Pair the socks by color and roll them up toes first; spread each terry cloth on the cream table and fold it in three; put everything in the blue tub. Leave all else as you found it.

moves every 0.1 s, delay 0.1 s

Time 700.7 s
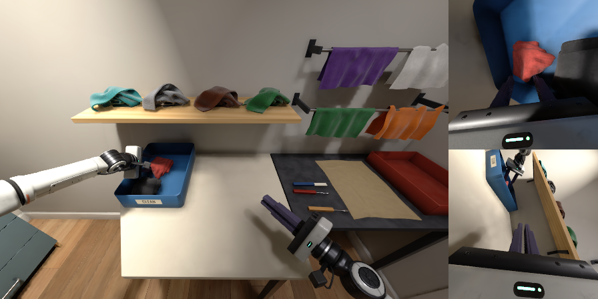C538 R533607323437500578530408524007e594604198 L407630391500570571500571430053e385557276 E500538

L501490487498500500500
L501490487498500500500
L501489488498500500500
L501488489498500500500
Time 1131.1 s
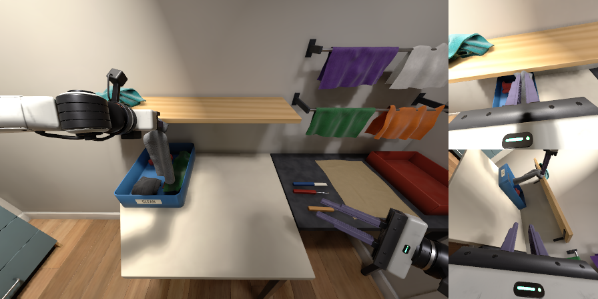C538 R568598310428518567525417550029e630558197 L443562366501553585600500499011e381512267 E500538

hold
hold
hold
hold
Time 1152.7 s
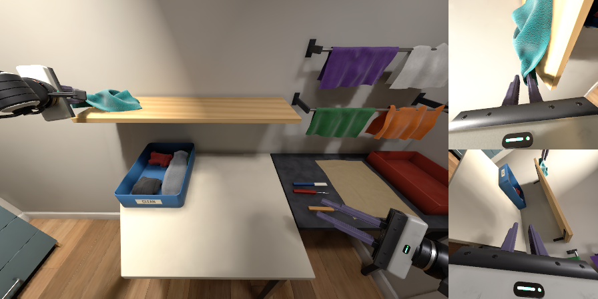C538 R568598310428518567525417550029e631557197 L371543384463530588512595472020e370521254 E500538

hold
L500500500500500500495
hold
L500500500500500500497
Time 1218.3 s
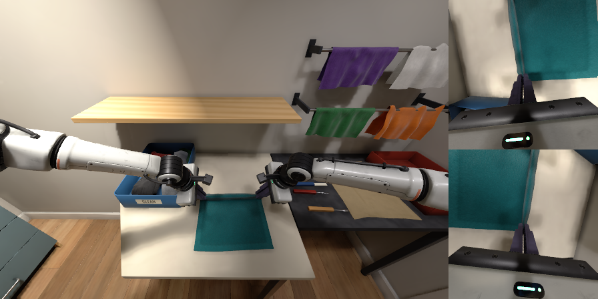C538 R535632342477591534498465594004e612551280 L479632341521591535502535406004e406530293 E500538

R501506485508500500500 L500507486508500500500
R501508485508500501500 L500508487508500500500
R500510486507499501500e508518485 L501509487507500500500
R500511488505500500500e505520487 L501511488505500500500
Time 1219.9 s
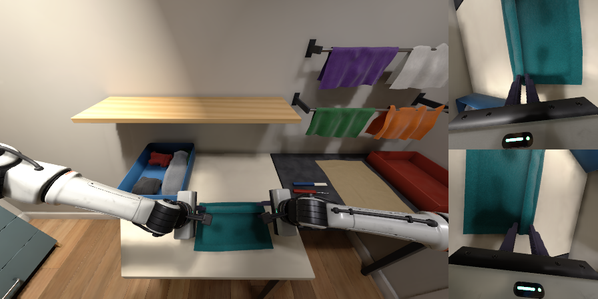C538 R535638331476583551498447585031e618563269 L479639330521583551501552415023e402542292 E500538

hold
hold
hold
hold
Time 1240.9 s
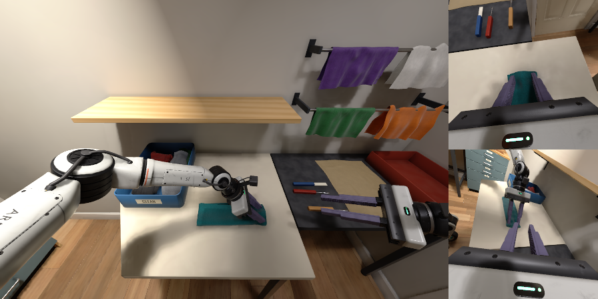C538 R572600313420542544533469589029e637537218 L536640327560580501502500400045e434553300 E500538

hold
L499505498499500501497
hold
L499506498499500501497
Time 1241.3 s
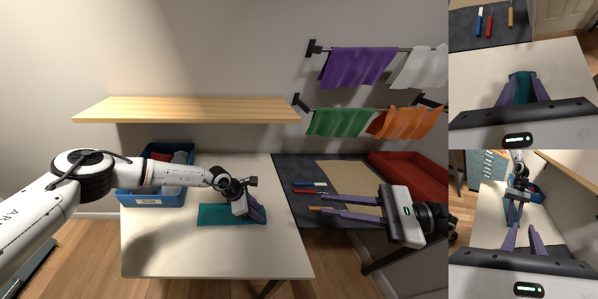C538 R572600313420542544533469589029e638537218 L536640327560580502502501400040e434553300 E500538

hold
L499506498499500501497
hold
L499505498499500501497
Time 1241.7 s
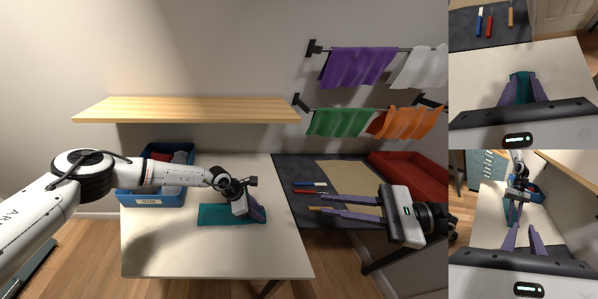C538 R572600313420542544533469589029e638537218 L536640327560580502502500400034e434553300 E500538

hold
L499506499499501501497
hold
L499505498499500501497
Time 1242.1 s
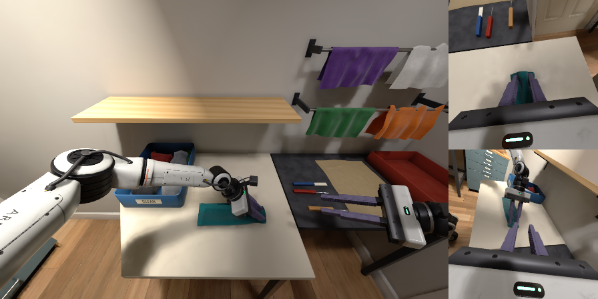C538 R572600313420542544533469589029e638537218 L536640327560580501502500400029e434553300 E500538

hold
L499506498500500501497
hold
L498505499499500502497
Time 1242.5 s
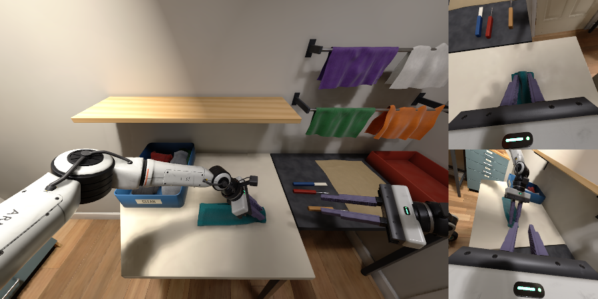C538 R572600313420542544533469589029e638537218 L536640327560580502502501400025e433553300 E500538

L499506499
L499506498499500501497
hold
hold
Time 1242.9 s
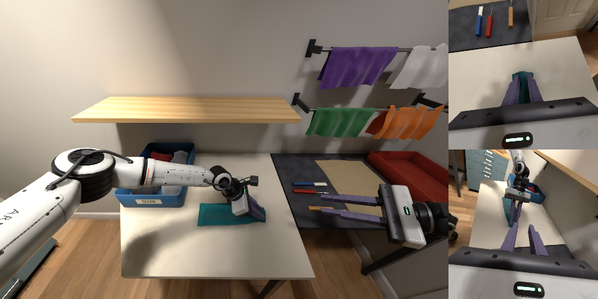C538 R572600313420542544533469589029e637537218 L536640327560580502502500400021e434553300 E500538

hold
hold
L498507498
hold
hold
L499506498
hold
hold
L498506498499501501492
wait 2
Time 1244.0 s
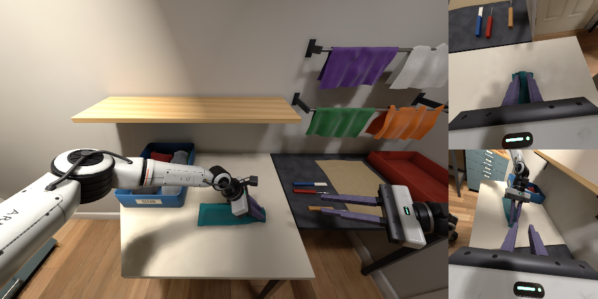C538 R572600313420542544533469589029e637537218 L536640327560580501502500400021e434553300 E500538

hold
hold
L499506498499500501493
hold
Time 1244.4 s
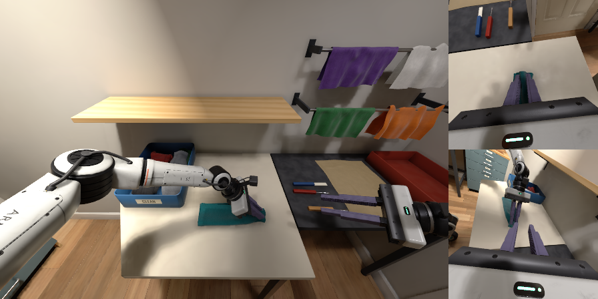C538 R572600313420542544533469589029e638537218 L536640327560580501502500400015e433553300 E500538

hold
L498501498
L497494498499499500494
L496484498500498499500
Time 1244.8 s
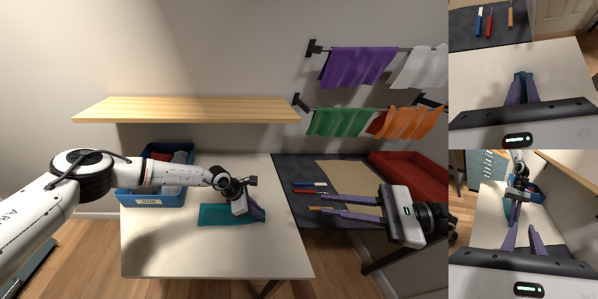C538 R572600313420542544533469589029e637537218 L536639327560580501502500400013e433553300 E500538

L495476498500498498500
L495473499500498497500
L495473500500498496495
L493474500500499496500
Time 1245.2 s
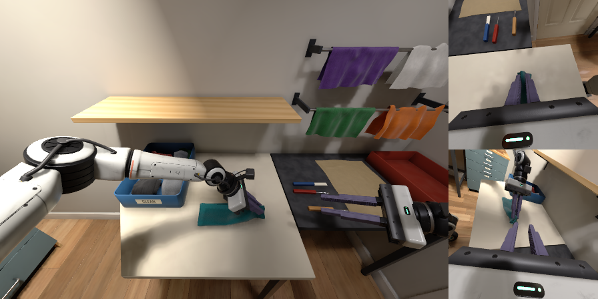C538 R572600313420542544533469589029e637537218 L534629326563578504506500400012e428546300 E500538

L492474499500500496500
L491474499500500496500
L490475500500499497500
L490475500500499496500
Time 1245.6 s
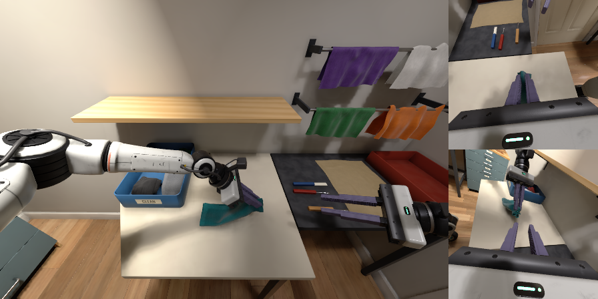C538 R572600313420542544533469589029e637537218 L530617326567574505507500400012e420542299 E500538

L489476500500500496500
L487477500500499496500
L486477500500498496500
L486478500500498496500e480492491
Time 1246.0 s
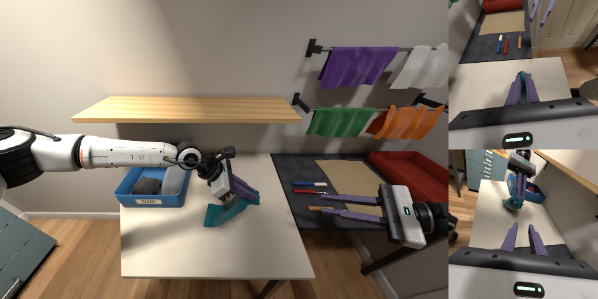C538 R572600313420542544533469589029e637537218 L524606326571570506509500400012e411538296 E500538

Re500503498 L485479501500498496500e479492491
L483479501501498496500
L483479500501497496500
L484479501500497496500
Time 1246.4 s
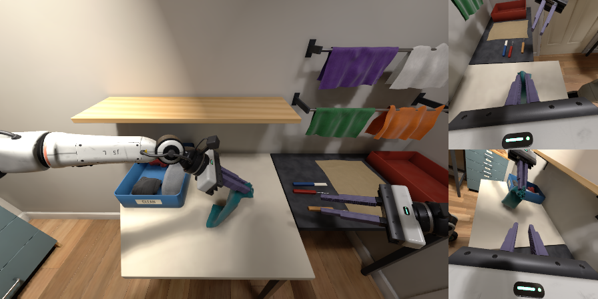C538 R572600313420542544533469589029e637538218 L517597326575565509512500401012e401535291 E500538

L485478501500497497500
L486478502500496497500
L486478503500495497500
L487477504501495497500
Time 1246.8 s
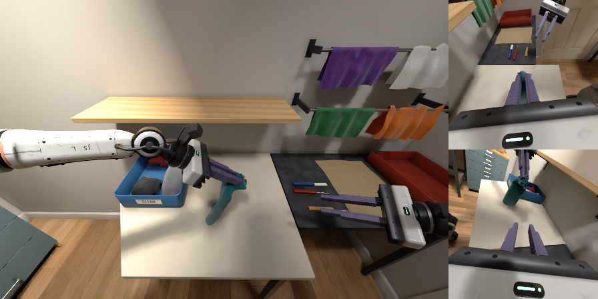C538 R572600313420542544533469589029e637538218 L511587327578562514518500402012e393533286 E500538

L487476506501495498500
L488476507500494498500
L489477506500494498500
L491481505501496498500
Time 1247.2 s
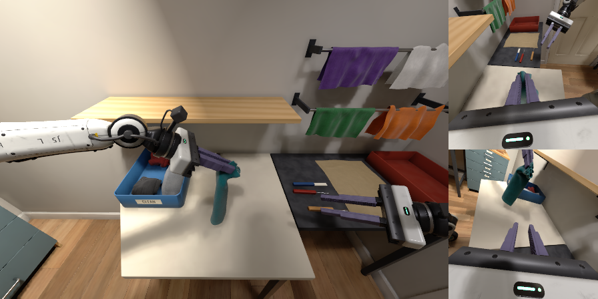C538 R572600313420542544533469589029e637538218 L505577330578559521526500403012e387529280 E500538

L494486504501497499500
L497493503500498499500
hold
hold
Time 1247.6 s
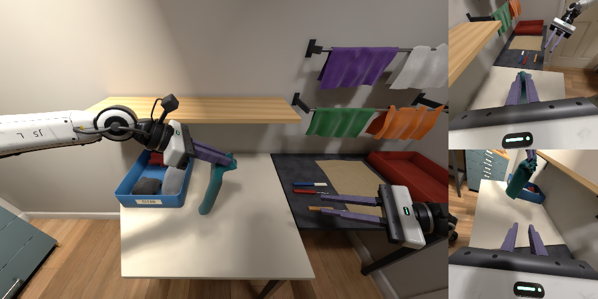C538 R572600313420542544533469589029e637538218 L503572331578557524530500404012e385527278 E500538

hold
hold
hold
hold
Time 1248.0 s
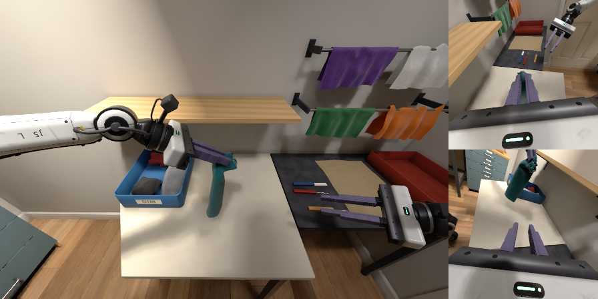C538 R572600313420542544533469589029e637538218 L503572331579557524530500404012e385527278 E500538

hold
hold
hold
hold
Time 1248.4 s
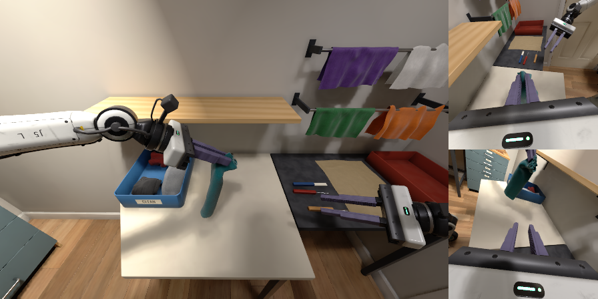C538 R572600313420542544533469589029e637538218 L503572331579557524530500404012e385527278 E500538

hold
hold
hold
hold
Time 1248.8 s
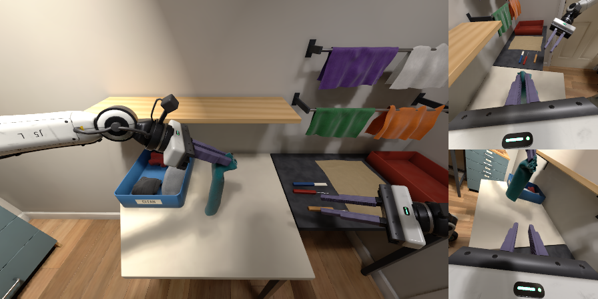C538 R572600313420542544533469589029e637538218 L503572331579557524530500404012e385527278 E500538

hold
hold
hold
hold
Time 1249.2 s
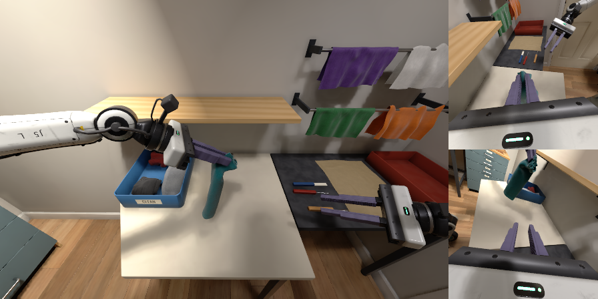C538 R572600313420542544533469589029e637538218 L503572331579557524530500404012e385527278 E500538

hold
hold
hold
hold
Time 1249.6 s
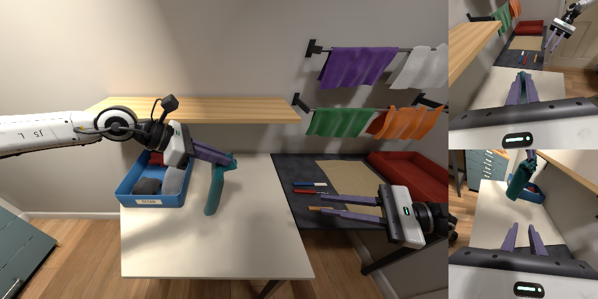C538 R572600313420542544533469589029e637538218 L503572331579557524530500404012e385527278 E500538

hold
hold
hold
hold
